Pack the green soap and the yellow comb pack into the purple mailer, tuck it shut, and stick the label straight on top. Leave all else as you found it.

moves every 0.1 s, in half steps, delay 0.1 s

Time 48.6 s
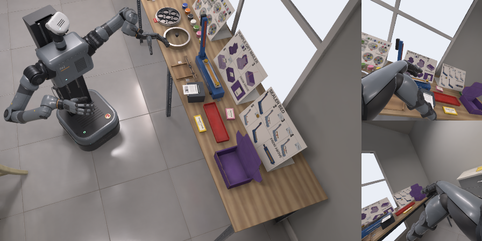C559 R388860485585531543552464423096t517487622i529606624m506607625r482607621e262906489 L486832572552547429417511446096t517513622i529394624m506393625r482393621e424856668

hold
R500498500 L500498500
R500492500e500492500 L500492500e500492500
R500484500e500484500 L500484500e500484500
R500478500e499478502 L500478500e500478500
R500472500e499472502 L500472500e500472500
R500466500e499464502 L500466500e499464502
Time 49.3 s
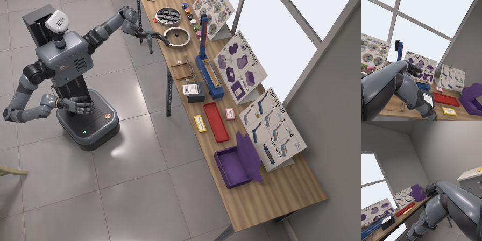C559 R388856485585531543552464423096t517487622i529606624m506607625r482607621e263901489 L486828572552547429417511446096t517513622i529394624m506393625r482393621e424851668

R500460500e500458500 L499460502e499460502
R499454502e502456496 L499452502e501456498
R499446502e505454491 L500446500e504454497
R500450500e503456495 L500450500e504456497
R500456500e501456498 L500454500e501456498
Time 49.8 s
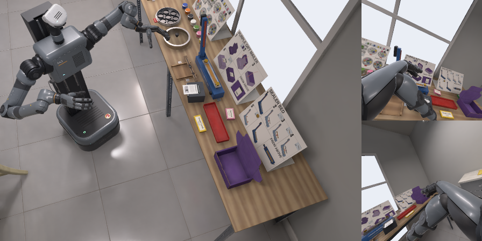C559 R388844485585531543552464422096t517487622i529606624m506607625r482607621e263891488 L486816572552547429417511446096t517513622i529394624m506393625r482393621e424841668

R500458500e500460500 L498460499e500458500
R500458500e500460500 L498460499e500458500
R500458500e500458500 L500458500e500458500
R500462500e499460502 L500460500e500460500
R500460500e499460502 L500460500e500460500
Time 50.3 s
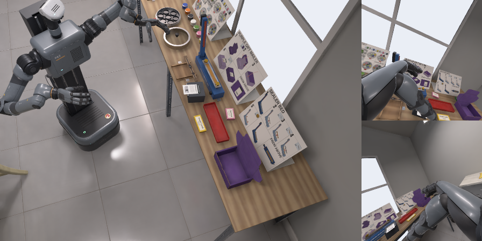C559 R388831485585531543552464423096t517487622i529606624m506607625r482607621e263877488 L486803572552547429417511446096t517513622i529394624m506393625r482393621e424827668

R500456500e500458500 L500458500e500458500
R500458500e499458502 L500458500e500458500
R500460500e499458502 L500458500e500458500
R500456500e500456500 L500456500e500456500
R498454499e501456498 L500454500e500454500
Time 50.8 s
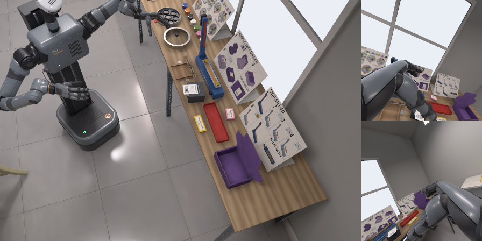C559 R388821485585531543552464422096t517487622i529606624m506607625r482607621e263868488 L486793572552547429417511446096t517513622i529394624m506393625r482393621e424818668

R498458499e500458500 L500458500e500458500
R500460500e500460500 L500462500e500460500
R500462500e499460502 L500462500e499460502
R500460500e500460500 L500458500e500460500
R500460500e500460500 L500458500e500460500
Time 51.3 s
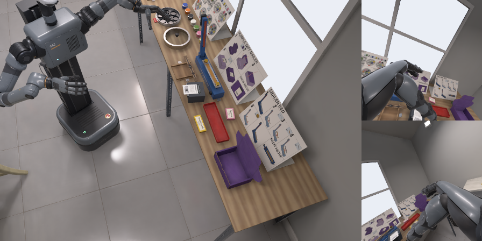C559 R388808485585531543552464423096t517487622i529606624m506607625r482607621e263854488 L486780572552547429417511446096t517513622i529394624m506393625r482393621e424804668

R500462500e499460502 L500462500e500460500
R500460500e499460502 L500460500e500460500
R499458502e500458500 L500458500e500458500
R499458502e501458498 L500458500e500458500
R500460500e501460498 L498460499e500460500
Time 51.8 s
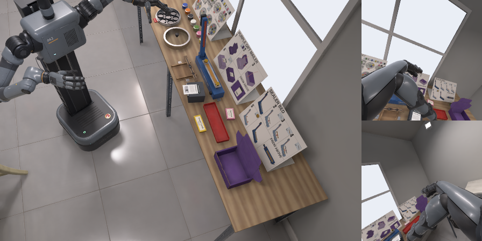C559 R388797485585531543552464423096t517487622i529606624m506607625r482607621e263843488 L486769572552547429417511446096t517513622i529394624m506393625r482393621e424793668

R500460500e503462499 L498460499e500462500
R500462500e500462500 L500462500e500464500
R500464500e499462502 L500464500e500464500
R500462500e499462502 L500464500e499462502
R500460500e499462502 L499460502e499460502
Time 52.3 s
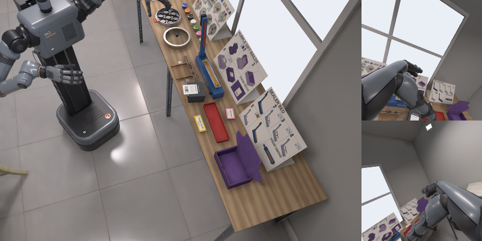C559 R388786485585531543552464423096t517487622i529606624m506607625r482607621e263832488 L486758572552547429417511446096t517513622i529394624m506393625r482393621e424782668

R500460500e500460500 L499458502e500460500
R500460500e500460500 L500460500e500460500
R500462500e499460502 L500462500e500460500
R500468500e496462507 L500468500e499462502
R500476500e495470509 L500476500e496470503
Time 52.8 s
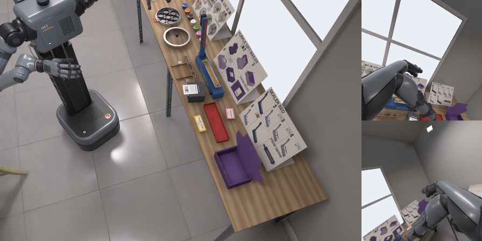C559 R388776485585531543552464423096t517487622i529606624m506607625r482607621e263823488 L486748572552547429417511446096t517513622i529394624m506393625r482393621e424773668

R500482500e498480504 L500482500e499480502
R500490500e500490500 L500490500e500490500
hold
hold
hold
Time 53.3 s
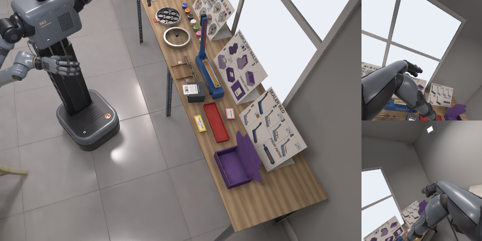C559 R388772485585531543552464423096t517487622i529606624m506607625r482607621e262818489 L486744572552547429417511446096t517513622i529394624m506393625r482393621e424768668

hold
hold
B502500499
B508500498
R501500498 B515500496
B521500494
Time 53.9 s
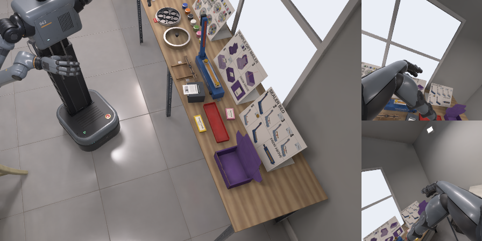C559 R388772484585531542552464422096t517487622i529606624m506607625r482607621e264818487 L487744570552546429416511446096t517513622i529394624m506393625r482393621e426768666

B527500492
B533500490
B539500488
B544499487
B549499486
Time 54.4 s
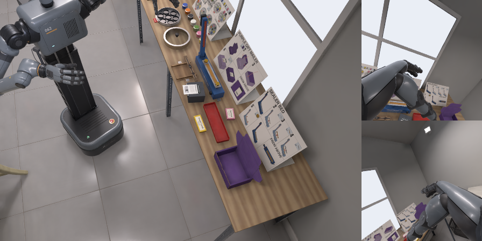C559 R397772469587531539549464421096t517487622i529606624m506607625r482607621e273818475 L499744551550547427415511449096t517513622i529394624m506393625r482393621e443768647

B554499486
B558499486
B561499484
B564499482
B567499482
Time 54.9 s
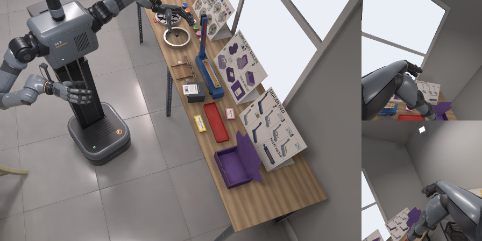C559 R410772444589531535545464418096t517487622i529606624m506607625r482607621e285818459 L516744521546547424412511454096t517513622i529394623m506393625r482393621e462768623

B570499481
B571499481
B572498480
R499500497 B571498480
L498500499 B571499481
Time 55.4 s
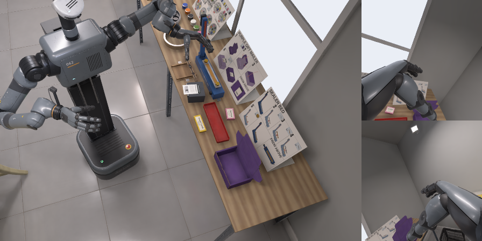C559 R426772405591531527538464415096t517487622i529606624m506607625r482607621e304818429 L538744473539547421408511462096t517513622i529394624m506393625r482393621e496768575

L496498503 B570499483
B568499482
B566499481
B564499482
B561499483
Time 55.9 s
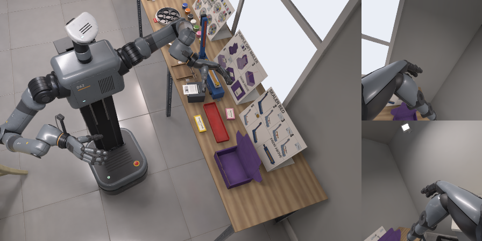C559 R437772374593531521532464412096t517487622i529606624m506607625r482607621e316818407 L553744435534547418406511467096t517513622i529394624m506393625r482393621e515768543

B557499485
B552499487
L497498505 B548499488
B542499489
B536499490
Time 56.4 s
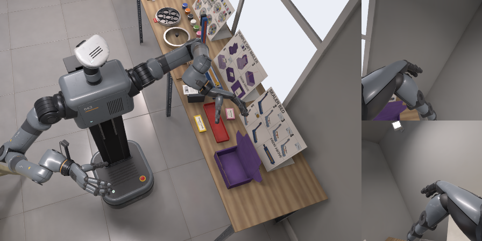C559 R445772342594531515527464411096t517487622i529606624m506607625r482607621e327818382 L565744395529547417404511473096t517513622i529394623m506393625r482393621e535768504

B531499492
B525499495
B519500497
B512500498
B506500498
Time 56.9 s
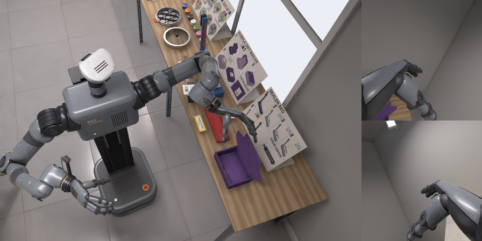C559 R448772329594531513524464410096t517487622i529606624m506607625r482607621e331818374 L570744379527547416404511476096t517513622i529394624m506393625r482393621e541768492

B503500501
B505500509
B511500519
R505502496 L504502497 B517500530
B521500540
